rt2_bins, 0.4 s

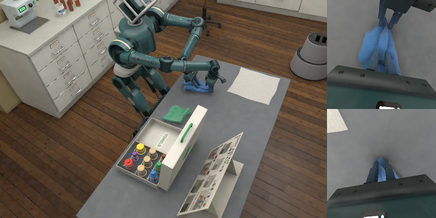R 587 -12 24, -4 1 -100, -2 -100 -1, 18. L 490 -16 26, 56 0 -83, 0 -100 0, 19. Base. Camera 1055 -1300 1343, -38 56 -74, 87 49 -8

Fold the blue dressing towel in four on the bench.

0 126 123 155 128 125 129 180 117 130 154 128 131 127 183 128 128 128
